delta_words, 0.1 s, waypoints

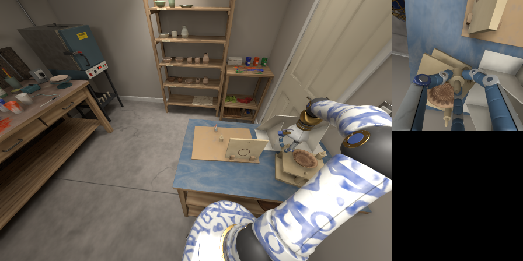R 470 547 415, -1 100 0, 41 0 91, 21, tips 0 -19 147, 15 9 146, -16 11 147. Base. Camera 721, 0 71 70, 100 0 0

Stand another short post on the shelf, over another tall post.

R right 54 down 6 away 42 ccw 2 close 14t500517491i481490489m521485487 B500500500
